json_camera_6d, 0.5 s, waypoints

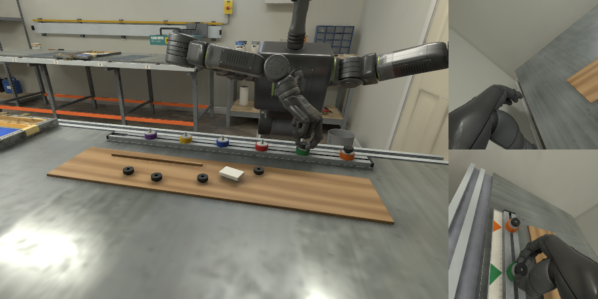R 230 -20 743, -2 91 42, 74 29 -61, 18, tips 15 30 124, 23 62 125, 6 64 126, -10 41 58, -22 41 53. L 563 -231 532, -2 91 42, 20 -41 89, 96, tips 15 12 123, 21 -106 124, 4 -106 125, -13 -107 122, -28 -104 102. Base. Camera 337, 2 -91 -42
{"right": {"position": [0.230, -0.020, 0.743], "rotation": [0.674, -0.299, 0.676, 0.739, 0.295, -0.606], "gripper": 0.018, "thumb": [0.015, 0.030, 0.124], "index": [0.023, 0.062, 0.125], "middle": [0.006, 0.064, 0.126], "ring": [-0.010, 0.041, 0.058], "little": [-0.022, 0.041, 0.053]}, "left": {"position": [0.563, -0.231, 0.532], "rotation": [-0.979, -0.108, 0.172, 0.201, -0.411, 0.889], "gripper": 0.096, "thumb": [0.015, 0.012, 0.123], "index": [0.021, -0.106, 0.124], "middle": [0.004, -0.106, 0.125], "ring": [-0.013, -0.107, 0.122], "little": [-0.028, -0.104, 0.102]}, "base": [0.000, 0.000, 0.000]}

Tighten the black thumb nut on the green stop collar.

{"right": {"position": [0.233, -0.020, 0.741], "rotation": [0.869, -0.192, 0.456, 0.494, 0.374, -0.785], "gripper": 0.003, "thumb": [0.016, 0.052, 0.117], "index": [0.022, 0.053, 0.122], "middle": [0.006, 0.053, 0.121], "ring": [-0.011, 0.044, 0.055], "little": [-0.022, 0.042, 0.051]}, "left": {"position": [0.563, -0.231, 0.533], "rotation": [-0.979, -0.107, 0.172, 0.201, -0.411, 0.889], "gripper": 0.096, "thumb": [0.015, 0.012, 0.123], "index": [0.021, -0.106, 0.124], "middle": [0.004, -0.106, 0.125], "ring": [-0.013, -0.107, 0.122], "little": [-0.028, -0.104, 0.102]}, "base": [0.000, 0.000, 0.000]}
